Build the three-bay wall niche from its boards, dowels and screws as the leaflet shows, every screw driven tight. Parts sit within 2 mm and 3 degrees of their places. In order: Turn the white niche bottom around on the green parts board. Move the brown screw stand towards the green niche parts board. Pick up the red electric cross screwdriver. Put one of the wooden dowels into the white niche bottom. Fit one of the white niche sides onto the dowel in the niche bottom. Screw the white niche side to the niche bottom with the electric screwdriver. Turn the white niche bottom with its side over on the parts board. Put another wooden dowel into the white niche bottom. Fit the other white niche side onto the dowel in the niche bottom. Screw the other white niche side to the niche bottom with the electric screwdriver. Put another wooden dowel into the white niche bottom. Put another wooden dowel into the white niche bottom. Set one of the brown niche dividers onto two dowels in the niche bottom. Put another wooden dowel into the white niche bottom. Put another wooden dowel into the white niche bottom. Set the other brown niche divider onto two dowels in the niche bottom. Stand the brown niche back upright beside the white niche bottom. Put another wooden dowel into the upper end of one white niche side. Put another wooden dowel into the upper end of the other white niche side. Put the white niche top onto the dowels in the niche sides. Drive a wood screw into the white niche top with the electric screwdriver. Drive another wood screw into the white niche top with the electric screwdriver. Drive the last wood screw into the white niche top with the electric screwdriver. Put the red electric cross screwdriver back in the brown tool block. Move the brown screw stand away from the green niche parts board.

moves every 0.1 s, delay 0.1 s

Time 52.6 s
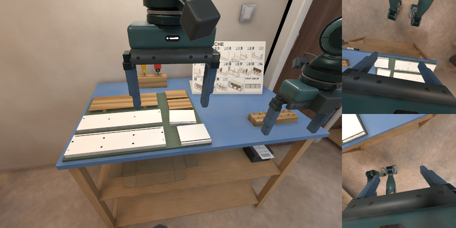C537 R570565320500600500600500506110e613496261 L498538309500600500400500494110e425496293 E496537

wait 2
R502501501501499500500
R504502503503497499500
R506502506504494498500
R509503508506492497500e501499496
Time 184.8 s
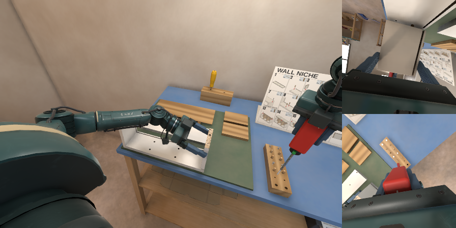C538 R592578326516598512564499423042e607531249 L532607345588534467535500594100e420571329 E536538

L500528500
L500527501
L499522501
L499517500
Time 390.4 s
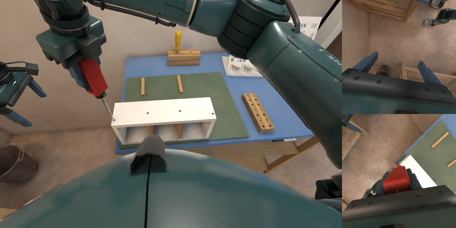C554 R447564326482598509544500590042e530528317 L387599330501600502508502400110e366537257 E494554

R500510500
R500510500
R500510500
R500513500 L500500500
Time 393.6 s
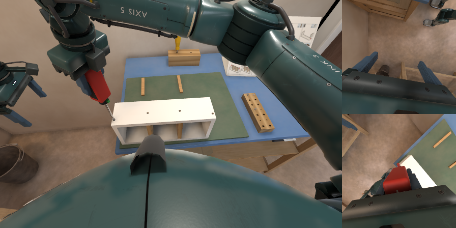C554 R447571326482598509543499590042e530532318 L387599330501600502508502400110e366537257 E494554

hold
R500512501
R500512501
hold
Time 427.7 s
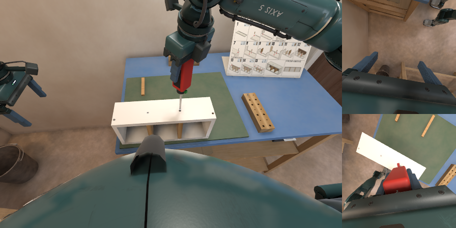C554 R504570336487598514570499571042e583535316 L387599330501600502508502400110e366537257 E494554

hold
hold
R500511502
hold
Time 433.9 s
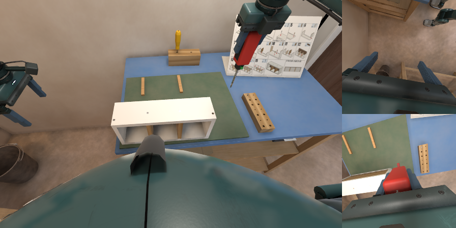C554 R558570366499599516600500508042e605535302 L387599330501600502508502400110e366537257 E494554

R550519527501517499500
R547522526501516499500
R546525525501516499500
R543531524501517500500
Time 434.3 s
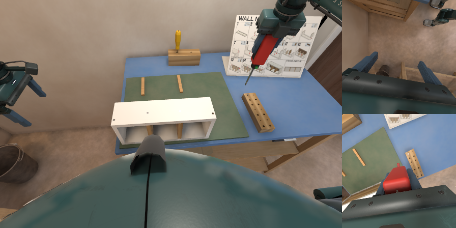C554 R582580379503599516598500480042e606538301 L387599330501600502508502400110e366537257 E494554

R538535522502517500500
R526536515502514499500
R513531508501510499500
R504518503
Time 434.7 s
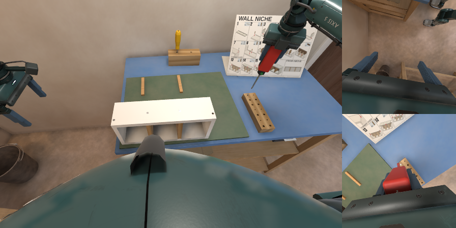C554 R594594385507598516592500461042e604542302 L387599330501600502508502400110e366537256 E494554

hold
hold
R499498500
R499499500
R497503499501501500500
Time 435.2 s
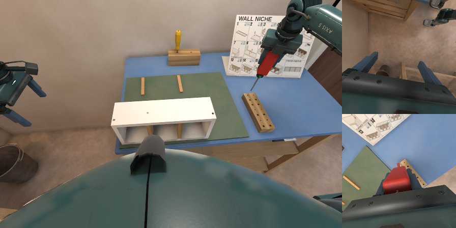C554 R595597386508598516591500459042e603543303 L387599330501600502508502400110e366537257 E494554

R496508498
R497509498501500499500
R498508499
R499507499
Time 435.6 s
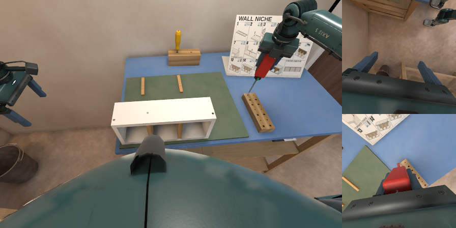C554 R594600385508598518591500458042e604545302 L387599330501600502508501400110e366537257 E494554

R499506500
R500504500
R500505500
R500503500501500500500
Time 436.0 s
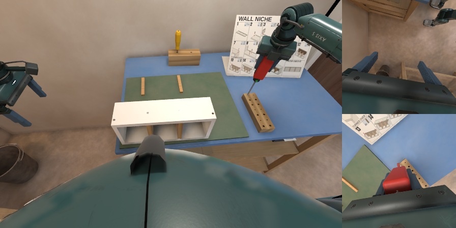C554 R594602385508598518591500459042e604546302 L387599330501600502508502400110e366537257 E494554

R500503500
hold
hold
hold
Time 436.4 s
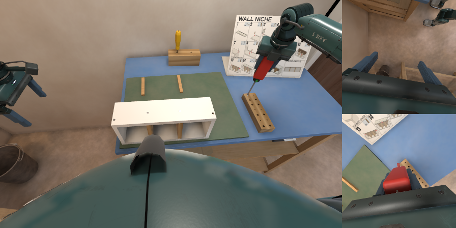C554 R594602385509598518591500459042e604546302 L387599330501600502508502400110e366537257 E494554

hold
hold
R500500501
R500496500
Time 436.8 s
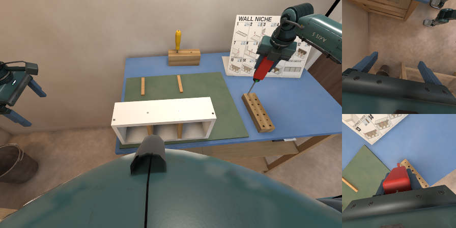C554 R594602385509598518591500459042e604546302 L387599330501600502508502400110e366537257 E494554

R500491500
R500486500
R500483500
R500482499
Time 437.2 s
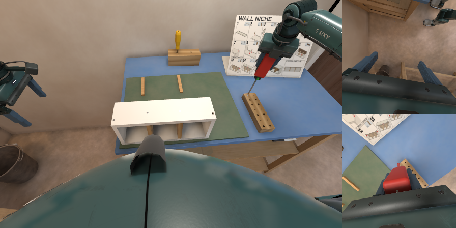C554 R594599385509598518591500459042e604545301 L387599330501600502508501400110e366537257 E494554

R499479499
R499478499
R499485500
hold
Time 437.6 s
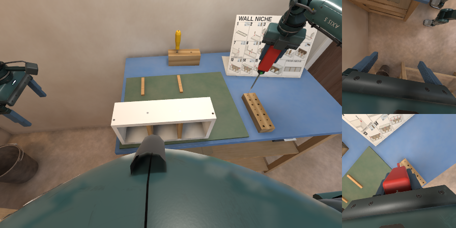C554 R594590385509598519591500459042e605542301 L387599330501600502508502400110e366537257 E494554

R500499500
hold
R499496499500499500500
R496484497500496501500
R491470494500492502500
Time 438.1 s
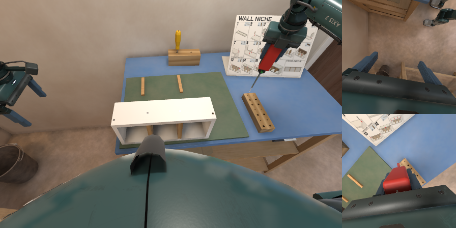C554 R593589385508598518592500460042e605540301 L387599330501600502508501400110e366537257 E494554

R482460486500487503500
R471456478501482503500
R463459471501480503500e513486488
R459465467500479503500
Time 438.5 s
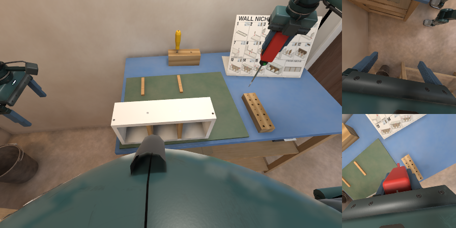C554 R586575379501598520597504476042e608536298 L387599330501600502508501400110e366537257 E494554

R457472465500479503500
R455476464500479502500
R453479462499478501500
R453481462499477500500
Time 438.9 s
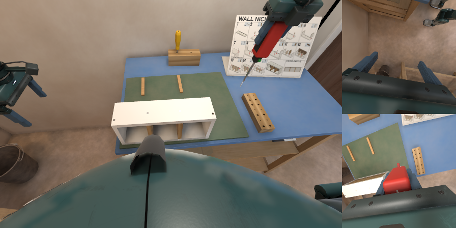C554 R565561363491598519599507511042e612532295 L387599330501600502508501400110e366537257 E494554

R452485461500477499500
R452489460500476499500
R452494460500475498500
R455500462500475496500
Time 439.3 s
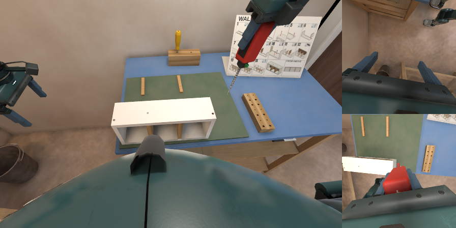C554 R545556346487598516589505545042e608531299 L387599330501600502508501400110e366537257 E494554

R465508471500477496500
R477513481500481496500
R490510491500490498500e495500504
hold
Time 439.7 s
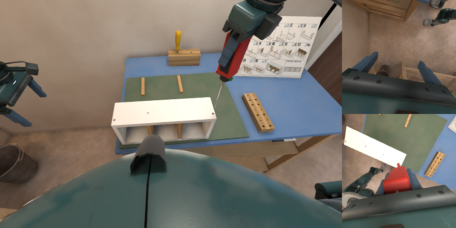C554 R532559335489599512572500570042e604532303 L387599330501600502508501400110e366537257 E494554

R500499499
hold
hold
R501502499500499500500
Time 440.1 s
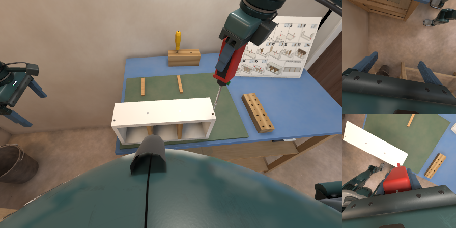C554 R532560335488599512571500570042e604532302 L387600330501600502508501400110e366538257 E494554

R502504498501499501500
R503505497
R502505497501500501500
R501503498
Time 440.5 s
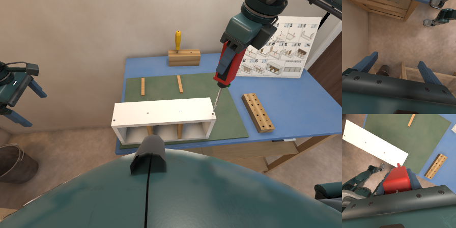C554 R533562334487598513571500571042e606533301 L387600330501600502508502400110e366538257 E494554

hold
hold
R500501498501500500500
R501503497502500501500
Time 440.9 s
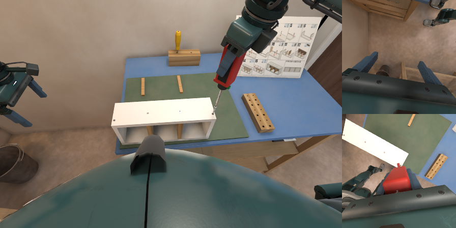C554 R533563333487598514571500571042e607534300 L387600330501600502508501400110e366538257 E494554

R501505498
R500505499
R500507500
R500510500
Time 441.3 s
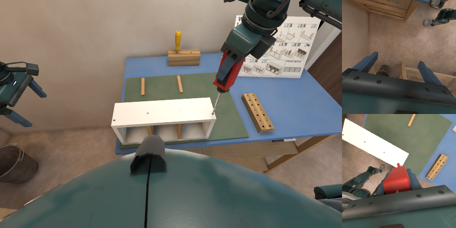C554 R533566333486598515571499571042e608535299 L387600330501600502508501400110e366538257 E494554

R500511500
R500510500
R500507500
R500509500
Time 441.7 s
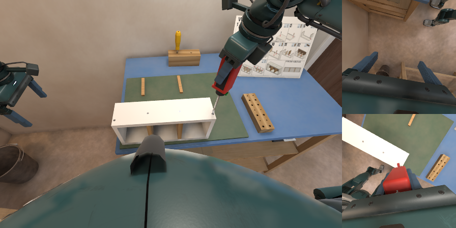C554 R533569333485598515571499571042e608536299 L387600330501600502508502400110e366538257 E494554

hold
R500510500
R500510501499501500500
hold
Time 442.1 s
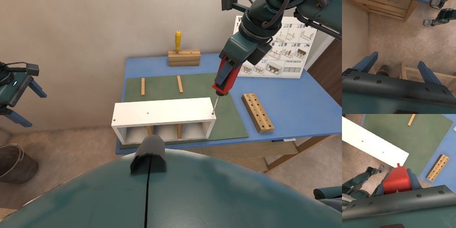C554 R533569333486598515570499571042e608536299 L387600330501600502508502400110e366538257 E494554

hold
R500510500
hold
R499510501
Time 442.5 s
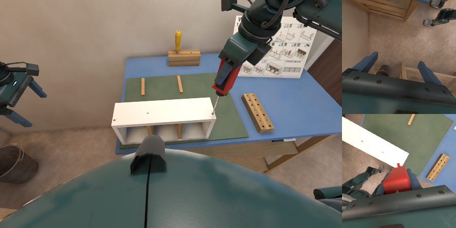C554 R533569333486598515571499571042e608537299 L387600330501600502508502400110e366538257 E494554

hold
hold
hold
R500509500
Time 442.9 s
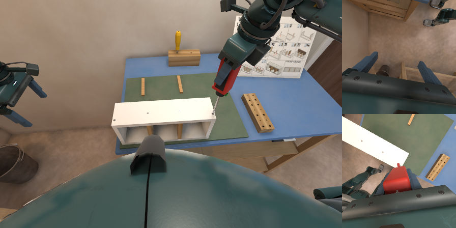C554 R533570333487598515571499571042e608537299 L387600330501600502508502400110e366538257 E494554

R500509500
R500509501
hold
R499509501
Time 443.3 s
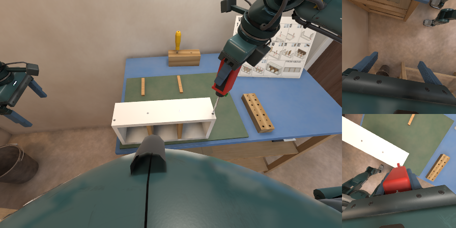C554 R533570333486598515571499571042e608537299 L387599330501600502508502400110e366538257 E494554

hold
R500509500
R500509501
R500509501
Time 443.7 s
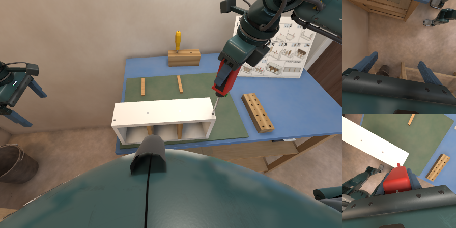C554 R533570333486598515571499571042e608537299 L387599330501600502508502400110e366538257 E494554

hold
R499510500
hold
hold
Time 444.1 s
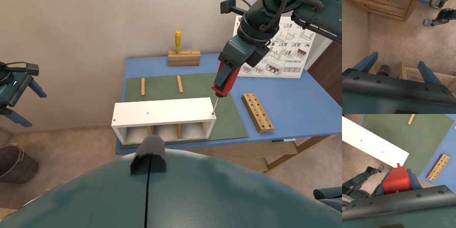C554 R533571333486598515571499571042e608537299 L387599330501600502508502400110e366538257 E494554

R500510501
hold
hold
hold
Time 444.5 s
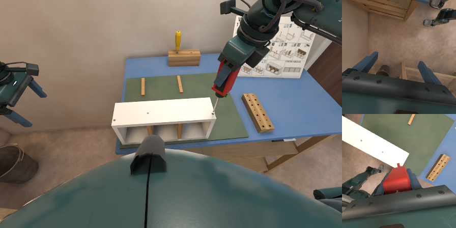C554 R533571333486598515570499571042e608537299 L387599330501600502508502400110e366538257 E494554

R500510501
hold
hold
R500510501
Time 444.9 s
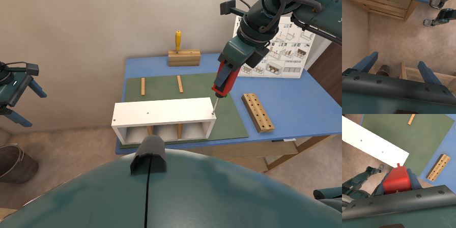C554 R533571333486598515570499571042e608537299 L387599330501600502508502400110e366538257 E494554

hold
R499510501
hold
R500510501
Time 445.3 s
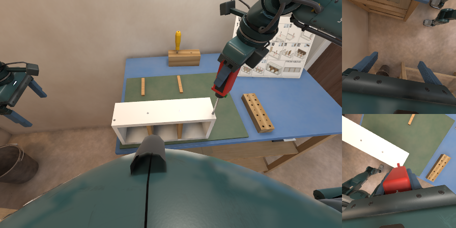C554 R533571333487598515570499571042e608537299 L387599330501600502508502400110e366538257 E494554

R500510501
hold
R499510501
R499511501
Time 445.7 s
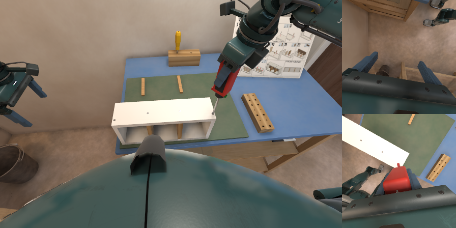C554 R533571333486598515570499571042e608537299 L387599330501600502508502400110e366538257 E494554

hold
hold
R500511501
hold
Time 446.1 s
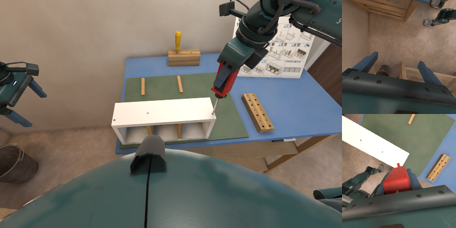C554 R533572333486598515570499571042e608538299 L387599330501600502508502400110e366538257 E494554

hold
R500511501
hold
hold
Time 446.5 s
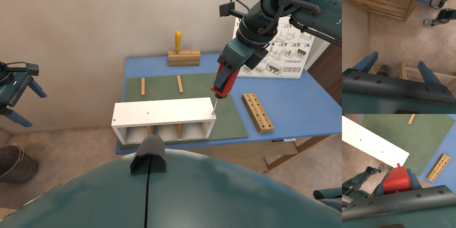C554 R533572333486598515570499571042e608538299 L387599330501600502508502400110e366538257 E494554

R499511501
hold
R500511501
R500511501
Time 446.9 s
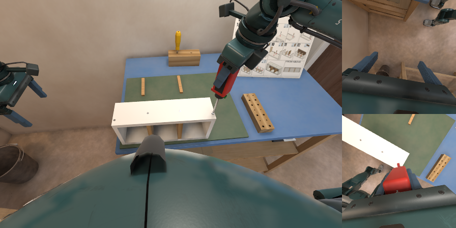C554 R533572333487598515570499571042e608538299 L387599330501600502508502400110e366538257 E494554

R500512501
hold
hold
hold
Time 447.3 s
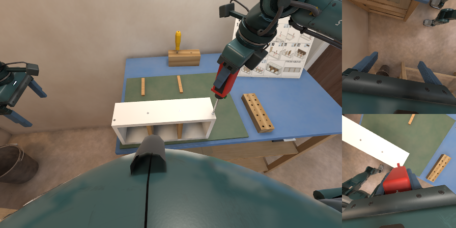C554 R533572333486598515570499571042e609538299 L387599330501600502508502400110e366538257 E494554

R500512501
hold
hold
R499512501
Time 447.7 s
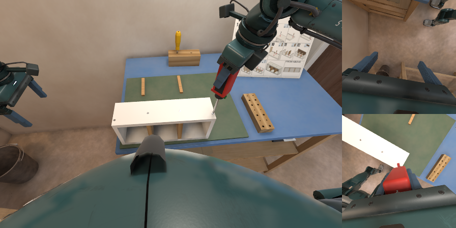C554 R533573333486598515570499571042e609538299 L387599330501600502508502400110e366538257 E494554

hold
R500512501
R500513501
hold
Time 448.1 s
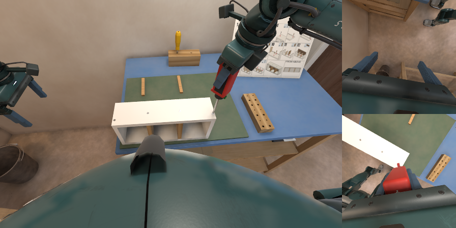C554 R533573333486598515570499571042e608538299 L387599330501600502508502400110e366538257 E494554

hold
hold
hold
hold
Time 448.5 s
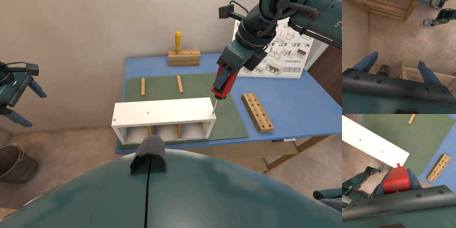C554 R533573333486598515570499571042e609538299 L387599330501600502508502400110e366538257 E494554

hold
hold
hold
R500501501
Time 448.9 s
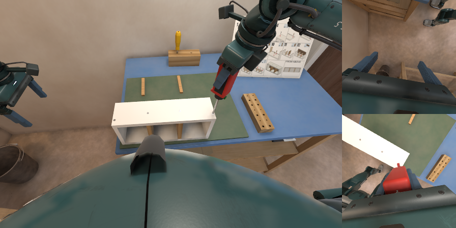C554 R533573333486598515570499572042e609538299 L387599330501600502508502400110e366538257 E494554

R500490501
R500475500
R500462499
R500456499
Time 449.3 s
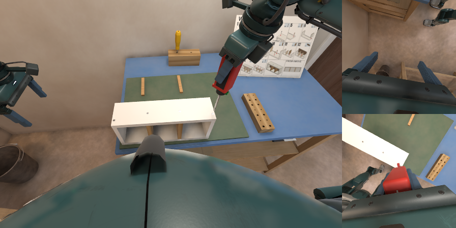C554 R533564333486598515571500570042e607535300 L387599330501600502508502400110e366537257 E494554

R500455500e492477506
R499460500
R499467499
R500480500
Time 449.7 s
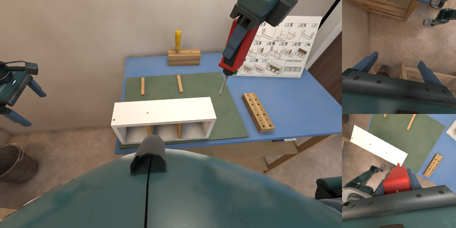C554 R533548333486598515571500570042e605527301 L387599330501600502508501400110e366537257 E494554

hold
hold
hold
hold
hold
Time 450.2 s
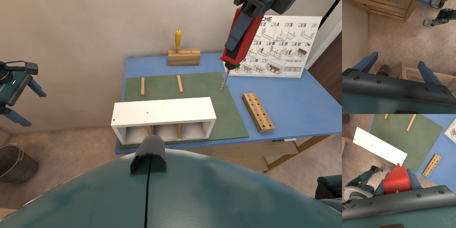C554 R533545333486598515571499570042e604525302 L387599330501600502508502400110e366537257 E494554

B500499502
B500497508
B500495518
B500492528
B500490536
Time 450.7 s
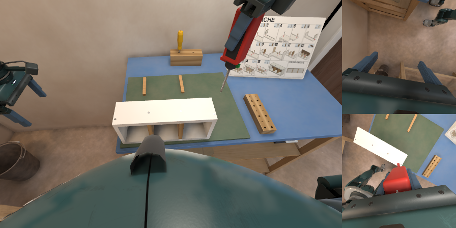C554 R533545333486598515571499570042e604525302 L387599330501600502508501400110e366537257 E494554

B499487545
B499485553
R500499499 B500483560
B501481566
